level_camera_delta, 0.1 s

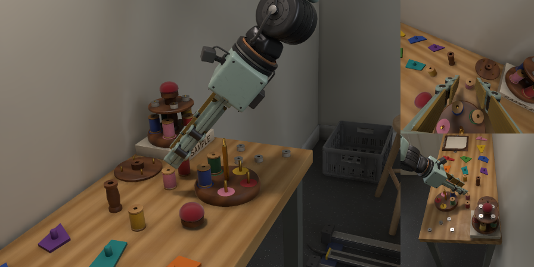R -80 392 839, -65 75 9, 14 0 99, 48. Camera 487, -4 39 92, 100 9 0

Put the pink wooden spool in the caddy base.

R480510510500516501500
